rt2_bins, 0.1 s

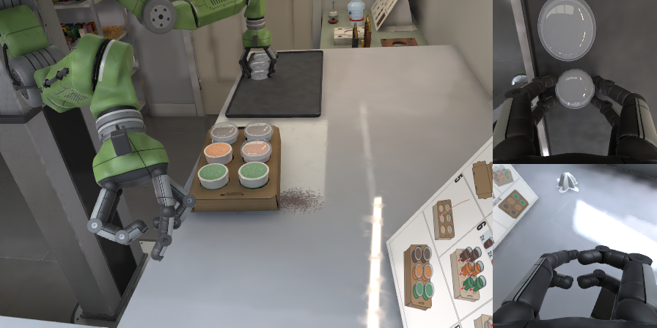R 410 -528 181, 35 -61 -71, -87 -50 0, 0, tips 0 0 147, 18 11 108, -18 11 108, -18 -11 108. L 387 433 18, 0 0 -100, 100 2 0, 51, tips 18 34 146, 18 -33 146, -18 -34 146, -18 34 146. Base. Camera 618 -856 545, -20 80 -56, 98 17 -9

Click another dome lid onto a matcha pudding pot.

0 128 128 128 128 128 128 255 128 128 128 128 128 128 128 128 128 128 128 128 128 128 129 128 128 128 184 128 123 127 128 134 127 128 135 127 128 122 127 128 128 128
